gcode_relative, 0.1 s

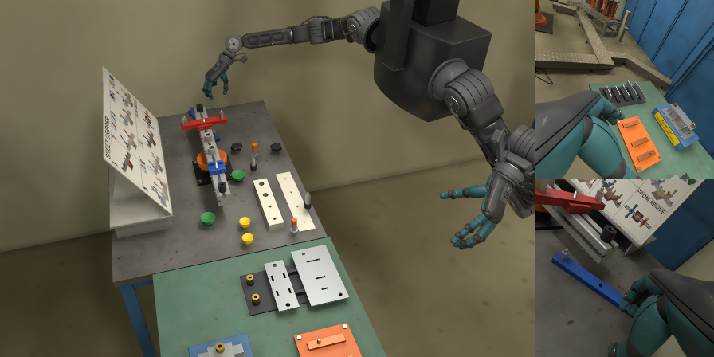R 450 -679 96, 0 1 -100, 99 11 0, 48, tips 15 15 124, 23 78 125, 6 79 125, -10 40 66. L 327 543 403, 63 -45 -62, -40 -89 24, 96, tips 15 12 123, 21 -106 124, 4 -106 125, -13 -107 122. Base. Camera 1005 1093 1202, -30 -70 -65, -91 42 -3

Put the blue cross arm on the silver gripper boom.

T1 G91 G1 X19.0 Y10.5 Z1.5 A0.0 B-0.1 C-0.5 S47.9
